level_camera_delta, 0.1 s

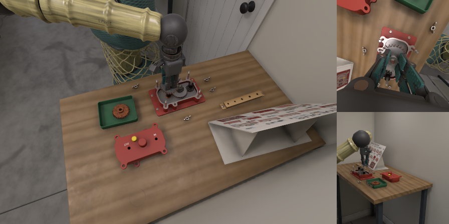R 24 529 414, 1 100 0, -35 0 93, 23. Base. Camera 672, 3 88 46, 100 -4 0

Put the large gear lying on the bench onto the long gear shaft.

R498499510501501500477 B500500500
